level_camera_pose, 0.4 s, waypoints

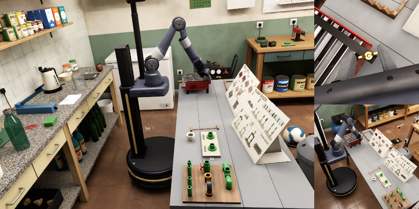R 361 763 1974, 44 80 41, 69 0 -73, 45. Base. Camera 914, -5 44 90, 99 10 0
R590691743544580541569500427045 B500500500

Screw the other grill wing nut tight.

R591690743512599511569500428045
